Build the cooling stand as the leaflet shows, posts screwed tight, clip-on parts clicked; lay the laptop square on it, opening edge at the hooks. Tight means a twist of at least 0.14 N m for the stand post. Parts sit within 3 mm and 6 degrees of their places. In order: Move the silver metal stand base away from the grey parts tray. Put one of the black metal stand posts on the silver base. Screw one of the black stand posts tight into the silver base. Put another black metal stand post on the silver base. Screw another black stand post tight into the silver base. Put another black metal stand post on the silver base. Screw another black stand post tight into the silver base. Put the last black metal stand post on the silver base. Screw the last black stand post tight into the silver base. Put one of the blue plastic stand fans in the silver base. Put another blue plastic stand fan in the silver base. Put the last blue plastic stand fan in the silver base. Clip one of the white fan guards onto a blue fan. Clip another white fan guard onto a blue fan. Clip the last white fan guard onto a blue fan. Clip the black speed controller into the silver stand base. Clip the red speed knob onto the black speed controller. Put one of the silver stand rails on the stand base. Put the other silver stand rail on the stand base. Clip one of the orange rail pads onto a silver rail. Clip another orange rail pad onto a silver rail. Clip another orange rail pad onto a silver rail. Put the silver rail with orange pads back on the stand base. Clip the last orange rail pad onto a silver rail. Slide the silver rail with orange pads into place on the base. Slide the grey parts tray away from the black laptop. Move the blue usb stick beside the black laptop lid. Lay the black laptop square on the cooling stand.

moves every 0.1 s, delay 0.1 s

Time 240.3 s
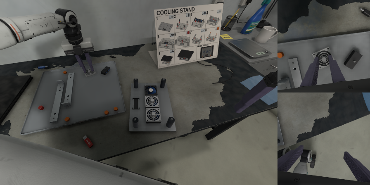C551 R590579290500600500597500475128e617489223 L426615378500600500596500527029e401535308 E515552

L500500500
hold
L500500500500500500471
hold
hold
hold
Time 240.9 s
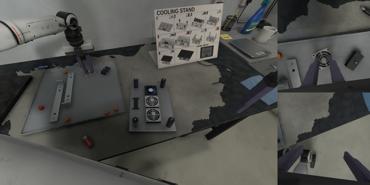C551 R590579290500600500597500475128e617489223 L426615378500600500596500527014e401535308 E515552

L500498500
L501487500
L503474499500502500500
L509463496500504500500e499480499
L517459492500505500500
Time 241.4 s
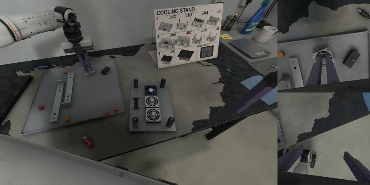C551 R590579290500600500597500475128e617489223 L427607377500600501597500525013e400530307 E515552

L528465487499506500500
L536475483499506500500
L542486480499507500500
L545494479500508500500
L546499479500508500500
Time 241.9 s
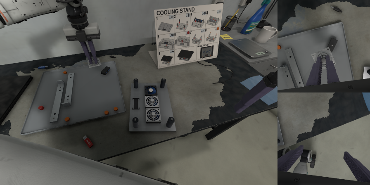C551 R590579290500600500597500475128e617489223 L446593369499600501599500513013e403524308 E515552

L546500479499508500500
L546500479499509499500
L546500479500509499500e519494507
L545500479500508500500e521495507
L546500479500508500500e525497508
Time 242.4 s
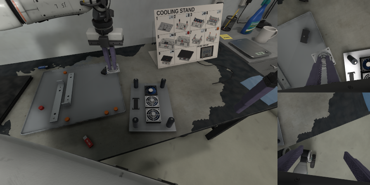C551 R590579290500600500597500475128e617489223 L472593357499600501600501496013e413522312 E515552

L546501479499508499500
L545500479499508499500
L545500479500507500500
L546501479500507500500
L544503480500506499500
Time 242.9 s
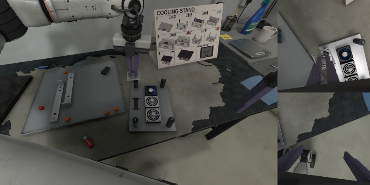C551 R590579290500600500597500475128e617489223 L497593345499600501598501482013e431522316 E515552

L539507482500505499500
L526513488
L512518495500502500500
L503517500
L501513501
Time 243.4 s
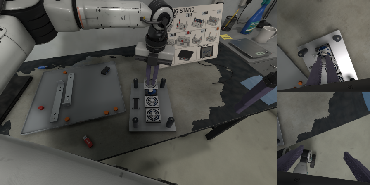C551 R590579290500600500597500475128e617489223 L512600339499600500597501475013e441526317 E515552

L501507501
hold
hold
L500500500
L500501500
L500505501
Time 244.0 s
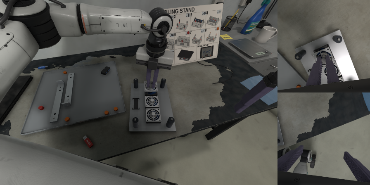C551 R590579290500600500597500475128e617489223 L512602339499600500597501475013e441527317 E515552

L501510502500500499500
L502512502
L501510501
L501506501
L500502501
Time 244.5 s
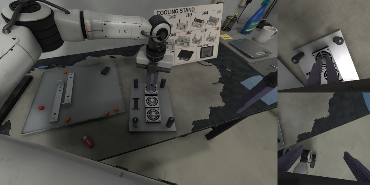C551 R590579290500600500597500475128e617489223 L513607340500600500597500475013e442530317 E515552

hold
hold
L500504500
L500508500e502500500
L500509500
L500509500
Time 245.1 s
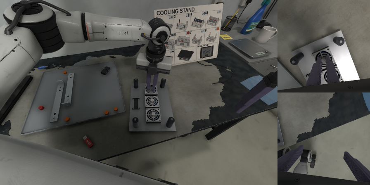C551 R590579290500600500597500475128e617489223 L513609340500600500597500475013e442529317 E515552

L500513500
L500516500
L499516500
hold
hold
L499511500
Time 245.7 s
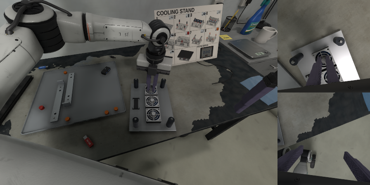C551 R590579290500600500597500475128e617489224 L513610341500600501597500475013e442530318 E515552

L499507500
L500503500
L500499500
L500498500
hold
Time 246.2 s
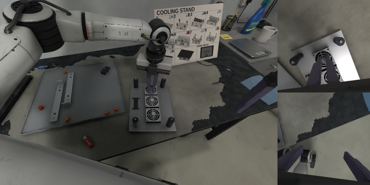C551 R590578290500600500597500475128e617489223 L513609340500600500597500475013e442529317 E515552

hold
L500498500500500500529
hold
hold
hold
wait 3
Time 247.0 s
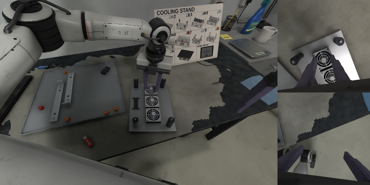C551 R590579290500600500597500475128e617489223 L513609340500600501597500475042e442529317 E515552

hold
L499493500500498500500
L499478501500494500500
L493469505500486500500
L483470511500475500500
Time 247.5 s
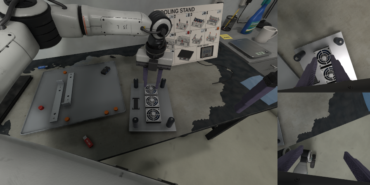C551 R590579290500600500597500475128e617489223 L511600341500600501599500486042e440525317 E515552

L476478515499468500500
L473489517499467500500
L472497518500467500500
L473500517500467501500
L474501516500467501500
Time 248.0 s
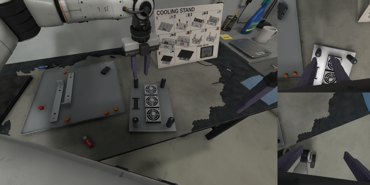C551 R590579290500600500597500475128e617489223 L497594350500600500588500547042e430522316 E515552

L476501516500467500500e485496497
L477500515500467500500
L477500515500466500500
L477500515500467500500
L477500515500467500500
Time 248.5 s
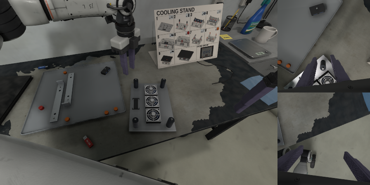C551 R590579290500600500597500475128e617489223 L484595359500600500541500591042e423522315 E515552

L477500514500467500500
L477500514500467501500
L477500515500467501500
L477500515501467500500
L476500515501467500500
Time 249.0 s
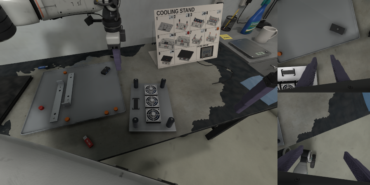C551 R590579290500600500597500475128e617489223 L471595367500600500478500598042e418522313 E515552

L475500517500467500500e496496498
L474500517500467500500e497498499
L472499518500467500500
L470505519500467500500
L471514519501467501500
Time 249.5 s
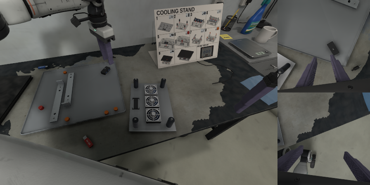C551 R590579290500600500597500475128e617489223 L455595377501600499423501564042e416522313 E515552

L478521514501474501500
L490524507500485500500
L497519502500494500500
L500508500
hold
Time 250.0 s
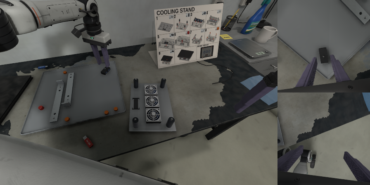C551 R590579290500600500597500475128e617489223 L449605380500600499409500541042e416527314 E515552

hold
hold
L500512500
L500524499501500500500
L500527499
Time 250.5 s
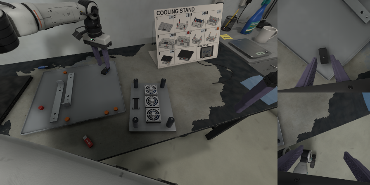C551 R590579290500600500597500475128e617489223 L449610380500600500409500541042e416530314 E515552

L500521500
L500512500
L500504500
hold
hold
L500500500500500500460
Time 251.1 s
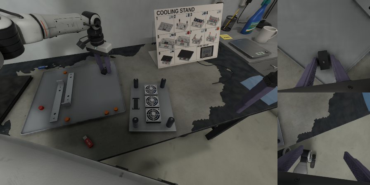C551 R590579290500600500597500475128e617489223 L449616380500600500409500541042e416533314 E515552

L500500500500500500460
L500500500500500500460
hold
L500500500500500500490
L500500500500500500490
L500497500500501500490
L501486499500506500500
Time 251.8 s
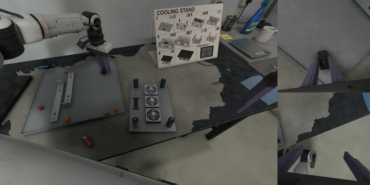C551 R590579290500600500597500475128e617489223 L449616380500600500409500542027e416532314 E515552

L503474496500513500500
L508469489500522500500
L514471481499529500500
L518481476499532500500e492484495
L519491474499532500500e493489496
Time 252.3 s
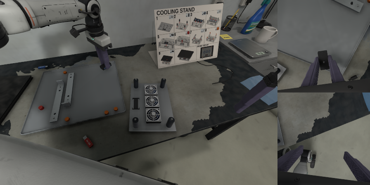C551 R590579290500600500597500475128e617489223 L455602373500600501436499577027e411524312 E515552

L519497474499532500500
L518499476499532500500
L518500476499532500500
L518500477500532500500
L517500478500532500500
